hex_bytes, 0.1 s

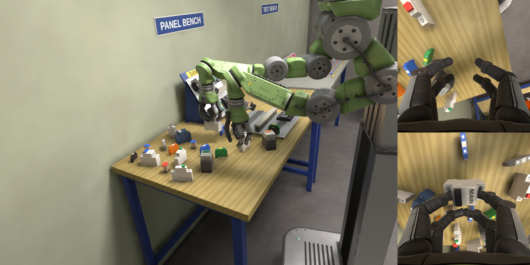R 7 486 1178, -1 100 0, 85 0 -53, 37, tips 19 -25 146, 18 29 146, -18 4 139, -18 -5 139. L 108 483 924, 0 100 0, 47 0 -88, 40, tips 18 28 147, 18 -28 146, -18 -28 146, -18 28 146. Base. Camera 614, -4 42 90, 99 10 0

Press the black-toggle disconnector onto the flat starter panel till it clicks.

89D81A7FE7F7807A2ED21800800800800800800800800800800800800800800800800800800AD8800800800800800800800800800800800800800800800
